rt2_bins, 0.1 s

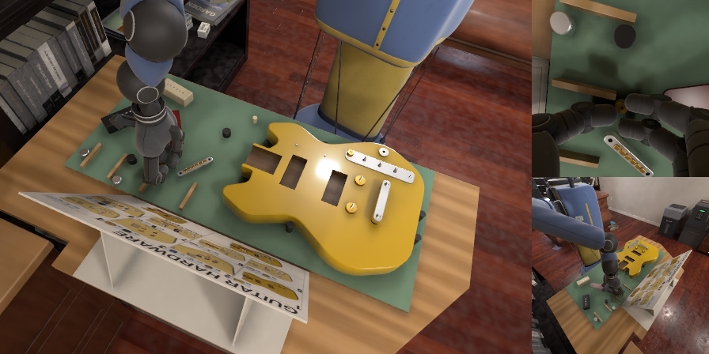R 883 -155 16, 0 0 -100, -92 -38 0, 3, tips 0 -15 159, 15 14 161, -15 8 158. Base. Camera 1154 244 716, -47 -24 -85, -56 82 8

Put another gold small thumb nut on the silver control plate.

0 128 128 131 128 128 128 255 128 126 129 128 128 128 128 129 129 128 128 128
